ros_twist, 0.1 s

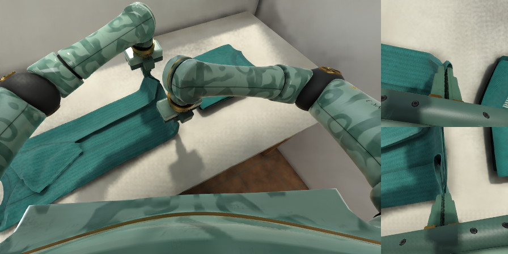R 402 31 896, 19 18 -97, 49 -87 -7, 3. L 605 142 896, 21 18 -96, 48 -87 -6, 3. Base. Camera 148 -3 1310, 46 -2 -89, -5 -100 0

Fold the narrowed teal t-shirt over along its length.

right_twist: {linear: {x: -0.022, y: 0.041, z: 0.052}, angular: {x: -0.04, y: -0.02, z: 0.00}}
right_gripper: {position: 0.001}
left_twist: {linear: {x: -0.023, y: 0.044, z: 0.054}, angular: {x: -0.09, y: -0.05, z: 0.00}}
left_gripper: {position: 0.000}
cmd_vel: {linear: {x: 0.000, y: 0.000}, angular: {z: 0.00}}
